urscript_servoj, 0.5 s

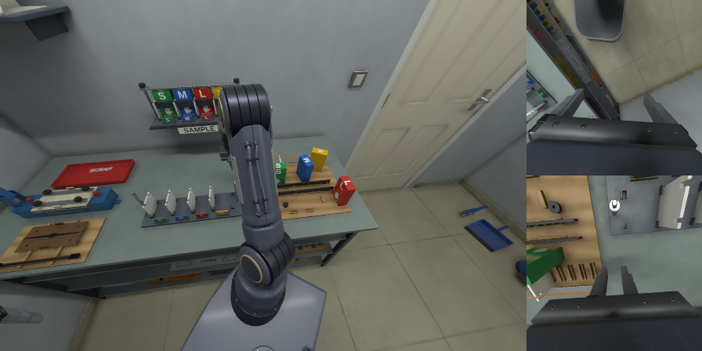R joints 17 22 -31 94 -5 49 14, 374 -522 144, 3 -5 -100, 83 56 0, 24. L joints -15 12 2 98 -20 77 23, 409 175 302, 0 0 -100, 0 100 0, 110. Torso joints 566. Base. Head -63 49. Camera 7 -71 737, 29 -59 -75, -89 -45 0
servoj([0.2889, 0.3906, -0.5448, 1.6406, -0.0818, 0.8559, 0.2435]) # right
rq_move(200) # right
servoj([-0.2682, 0.2113, 0.0427, 1.7062, -0.3498, 1.3493, 0.4096]) # left
rq_move(0) # left
set_torso([0.566])
set_base([0.000, 0.000, 0.0000])
set_head([-1.1059, 0.8537])

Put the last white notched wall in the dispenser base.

servoj([0.5904, 0.3682, -0.5283, 1.5821, 0.0328, 0.8060, -0.0978]) # right
set_base([0.000, 0.000, -0.0002])
set_head([-1.1037, 0.8538])
